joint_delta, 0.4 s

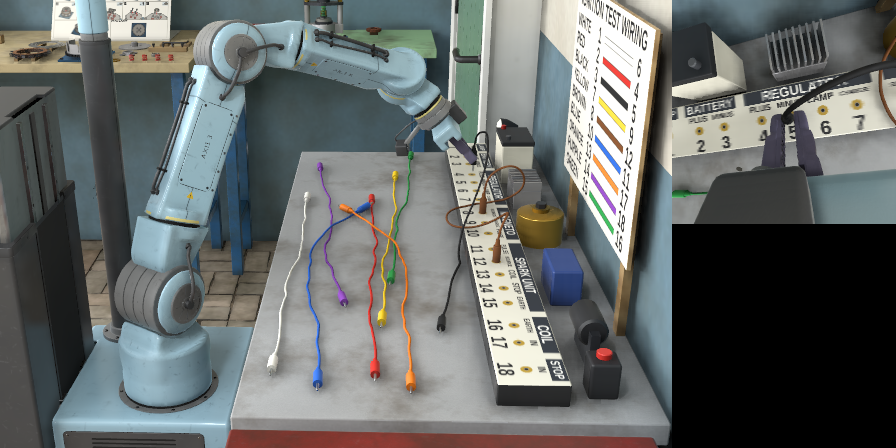R joints -57 21 -27 91 -32 42 36, 580 292 85, 66 0 -75, 0 -100 0, 10. Torso joints 275. Base. Camera 412 -1302 597, -5 92 -38, 100 4 -1

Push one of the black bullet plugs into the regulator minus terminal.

R502507499508503483511495 B500500500
